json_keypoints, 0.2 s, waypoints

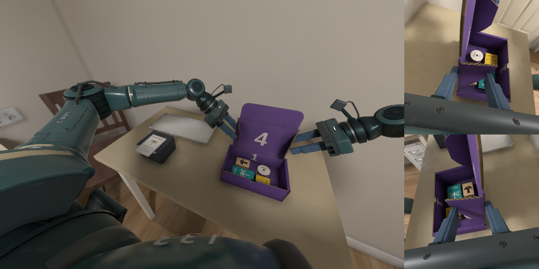R 534 -72 156, -9 76 -65, 99 12 -1, 46. L 510 124 158, 9 -76 -64, -99 -12 0, 46. Base. Camera 104 41 469, 68 37 -64, 48 -88 0
{"right": {"points": [545.8, -163.4, 233.9, 501.9, -76.4, 156.6, 567.1, -68.6, 156.3]}, "left": {"points": [499.3, 215.4, 234.2, 477.6, 119.7, 157.7, 542.9, 127.7, 157.4]}, "base": [0.0, 0.0, 0.000]}

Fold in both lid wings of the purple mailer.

{"right": {"points": [545.2, -162.6, 233.8, 501.6, -75.3, 156.6, 566.6, -67.7, 156.3]}, "left": {"points": [499.0, 215.3, 234.3, 477.5, 119.5, 157.8, 542.7, 127.6, 157.6]}}
